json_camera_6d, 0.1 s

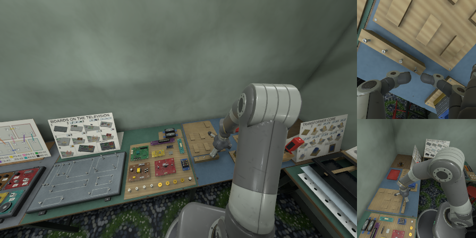R 275 241 850, 1 73 68, 75 -45 48, 19, tips 0 -24 159, 30 125 157, 0 19 160, -30 123 159. Base. Camera 824, 0 -73 -68
{"arm": {"position": [0.275, 0.241, 0.850], "rotation": [-0.661, -0.508, 0.552, 0.750, -0.455, 0.480], "gripper": 0.019, "thumb": [0.000, -0.024, 0.159], "index": [0.030, 0.125, 0.157], "middle": [0.000, 0.019, 0.160], "ring": [-0.030, 0.123, 0.159]}, "base": [0.000, 0.000, 0.000]}

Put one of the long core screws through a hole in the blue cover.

{"arm": {"position": [0.273, 0.241, 0.850], "rotation": [-0.655, -0.516, 0.552, 0.756, -0.446, 0.480], "gripper": 0.014, "thumb": [0.000, -0.022, 0.157], "index": [0.030, 0.123, 0.159], "middle": [0.000, 0.014, 0.158], "ring": [-0.030, 0.123, 0.158]}, "base": [0.000, 0.000, 0.001]}
